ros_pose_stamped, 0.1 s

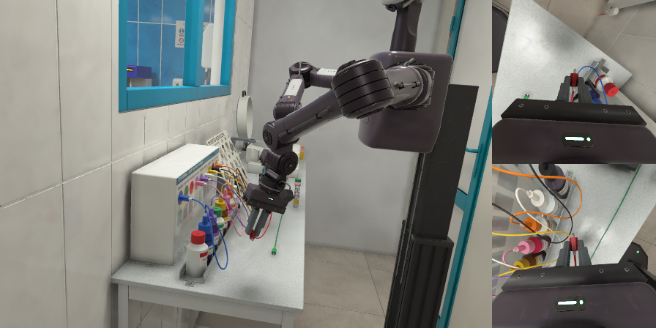R 431 -159 180, 29 -21 -93, -87 -46 -17, 14. L 424 269 154, 28 6 -96, 86 42 27, 14. Base. Camera 330 1217 555, 13 -97 -22, -99 -15 8
right_pose: {position: {x: 0.4308, y: -0.1590, z: 0.1797}, orientation: {x: 0.836, y: -0.518, z: 0.183, w: 0.011}}
right_gripper: {position: 0.0141}
left_pose: {position: {x: 0.4236, y: 0.2689, z: 0.1537}, orientation: {x: 0.529, y: 0.837, z: 0.098, w: 0.103}}
left_gripper: {position: 0.0141}
base: {forward: 0.0000, left: 0.0000, turn_left: 0.000}

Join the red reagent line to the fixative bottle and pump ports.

right_pose: {position: {x: 0.4414, y: -0.1289, z: 0.2051}, orientation: {x: 0.862, y: -0.469, z: 0.189, w: -0.026}}
right_gripper: {position: 0.0001}
left_pose: {position: {x: 0.4326, y: 0.2725, z: 0.1775}, orientation: {x: 0.481, y: 0.858, z: 0.081, w: 0.163}}
left_gripper: {position: 0.0001}
